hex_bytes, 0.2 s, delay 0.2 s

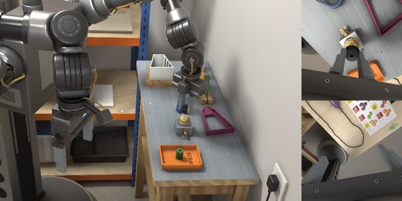R -129 634 732, 0 100 0, -35 0 -94, 110. L 180 822 1207, 0 100 0, 76 0 -65, 25. Base. Camera 926, 4 55 83, 100 -7 0

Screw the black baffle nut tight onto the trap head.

800800800800800800000800800800800800800A28800800800
